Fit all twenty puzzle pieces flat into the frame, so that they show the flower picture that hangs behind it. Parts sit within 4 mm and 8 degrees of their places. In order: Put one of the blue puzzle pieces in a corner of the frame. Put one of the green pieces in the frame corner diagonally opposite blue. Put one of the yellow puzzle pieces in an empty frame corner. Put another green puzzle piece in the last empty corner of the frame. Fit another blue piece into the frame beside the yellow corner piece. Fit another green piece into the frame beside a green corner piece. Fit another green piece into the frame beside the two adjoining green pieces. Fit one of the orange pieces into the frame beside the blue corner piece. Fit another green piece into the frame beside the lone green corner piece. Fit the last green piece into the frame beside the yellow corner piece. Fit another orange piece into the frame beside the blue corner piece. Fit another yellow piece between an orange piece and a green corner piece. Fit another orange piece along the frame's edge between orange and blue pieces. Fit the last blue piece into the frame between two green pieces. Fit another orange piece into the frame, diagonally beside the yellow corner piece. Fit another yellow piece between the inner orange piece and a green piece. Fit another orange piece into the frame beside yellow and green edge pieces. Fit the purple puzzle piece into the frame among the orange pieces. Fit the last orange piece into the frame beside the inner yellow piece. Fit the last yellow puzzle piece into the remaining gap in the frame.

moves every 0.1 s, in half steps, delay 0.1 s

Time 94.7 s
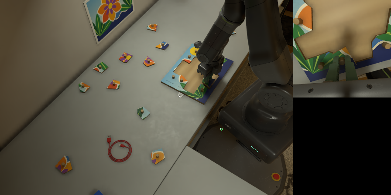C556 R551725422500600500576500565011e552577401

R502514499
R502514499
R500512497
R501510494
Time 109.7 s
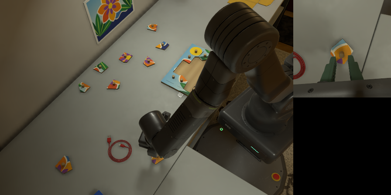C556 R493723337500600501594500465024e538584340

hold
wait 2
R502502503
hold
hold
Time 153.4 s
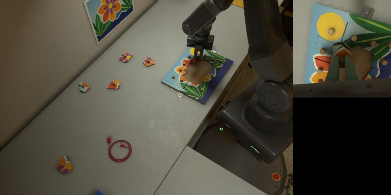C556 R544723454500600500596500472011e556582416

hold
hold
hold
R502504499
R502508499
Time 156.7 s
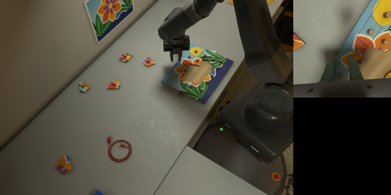C556 R514718449500600503600500504024e544583406

R382500472504462502500
R384502474502464503500
R384502474502464503500
R384502474502462503500
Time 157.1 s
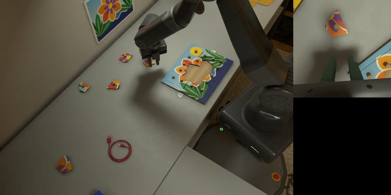C556 R489718443499600505595500531024e533589400

R382500472502462503500
R384500474502462503500
R384500474502462503500
R384500474502464503500
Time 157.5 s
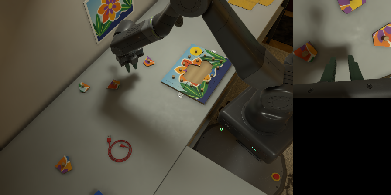C556 R463718437496600506582500557024e522597396

R382500472502464503500
R382500472502462503500
R384500474502462503500
R386502474502464503500
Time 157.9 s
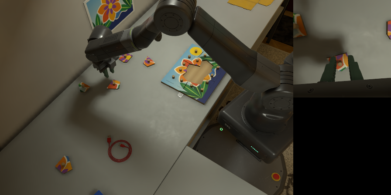C556 R437718432493600506563500577024e510609392

R395502475501466504500
R406504479501470504500
R429510484501476504500
R453518488500484503500
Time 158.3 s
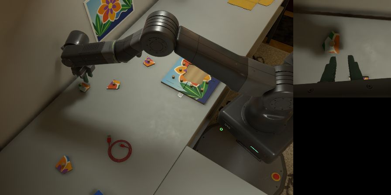C556 R414719427490599505542500591024e500627390

R476518496500492503500
R492514499
R500506500
hold
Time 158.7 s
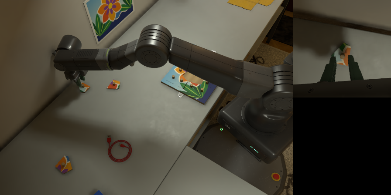C556 R407722425489599504535500594024e496636389

hold
hold
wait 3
R504498499
hold
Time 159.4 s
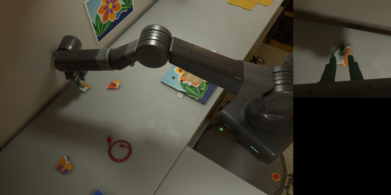C556 R407722425488599504535500594024e496636389

hold
R503500500
hold
R503506500
R503514500
R503524500
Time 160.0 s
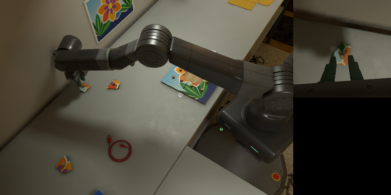C556 R407723425488599504535500594024e496636389

R503528500
R503526500
R501518502
R503510500
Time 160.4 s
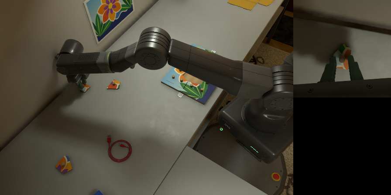C556 R407728425488599504535500594024e495639390

hold
hold
hold
R502500499500500500476
hold
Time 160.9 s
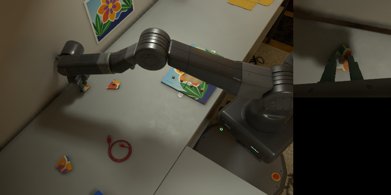C556 R407729425488599504535500594024e495639390

hold
R503500500
hold
hold
hold
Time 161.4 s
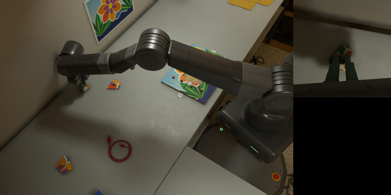C556 R407729425489599504535500594011e495640390

hold
R503488500
R504476499
R508458501500502500500
R517450502502508499500
R538448506500520500500
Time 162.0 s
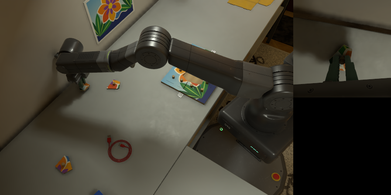C556 R408725425489599504536500593011e496637390

R560458509500532500500
R586474517500546500500
R606490519500558500500
R620498521500566500500
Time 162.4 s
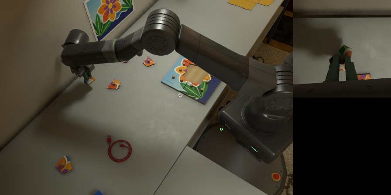C556 R419716428490599507556500583011e503620390

R627500520500568500500
R628502522500570500500
R627500520499570498500
R627500520499570498500
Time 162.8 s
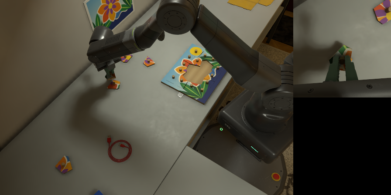C556 R445716432494599511589501546011e515603391

R627500520500570497500
R627502520502570499500
R627502520500570500500
R627502520500570500500
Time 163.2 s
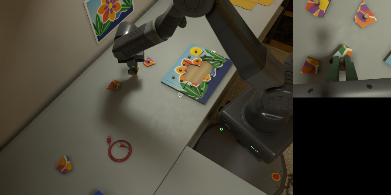C556 R472716437500599513600500496011e526592394

R626500519500570500500
R626500519499570498500
R626500519499570498500
R624502520502570499500
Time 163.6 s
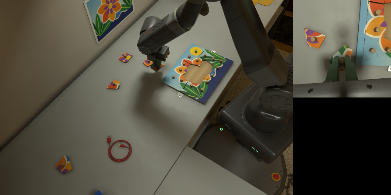C556 R499715441506599510584500446011e537585397

R625502517502570499500
R625502517500570500500
R623500519500568500500
R619500517500566497500
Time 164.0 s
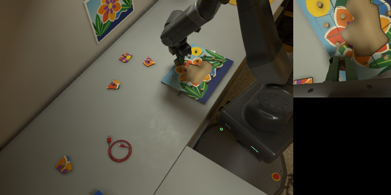C556 R526716445510599506546500411011e548580403

R609502514500562497500
R590510511500550500500
R567516509500538500500
R539526505502522499500
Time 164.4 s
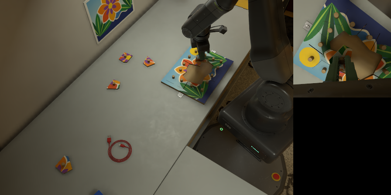C556 R549716449512599500503500400011e558577409

R517534502502510499500
R507534499
R503526498
R500514497
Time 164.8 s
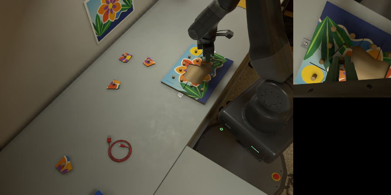C556 R555722450512599499492500400011e557580414

hold
hold
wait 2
R499502498
R496502498
